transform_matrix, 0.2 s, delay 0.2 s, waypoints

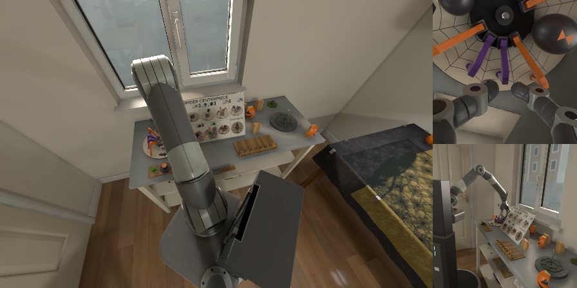R 559 -381 106, 11 -6 -99, 86 -49 12, 14, tips 0 -20 176, 30 125 157, 0 18 178, -30 125 157. Base. Head -63 53. Camera -26 90 829, 27 -54 -80, -89 -45 0
matrix: 0.490 0.865 0.107 0.559 0.872 -0.487 -0.060 -0.381 0.000 0.123 -0.992 0.106; gripper: 0.014; thumb: 0.000 -0.020 0.176; index: 0.030 0.125 0.157; middle: 0.000 0.018 0.178; ring: -0.030 0.125 0.157
base: 0.000 0.000 0.000
head: -1.102 0.924

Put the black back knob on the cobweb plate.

matrix: 0.485 0.869 0.096 0.559 0.874 -0.483 -0.050 -0.381 0.003 0.109 -0.994 0.110; thumb: 0.000 -0.019 0.175; index: 0.030 0.125 0.156; ring: -0.030 0.124 0.158
base: 0.001 0.000 0.001
head: -1.101 0.924
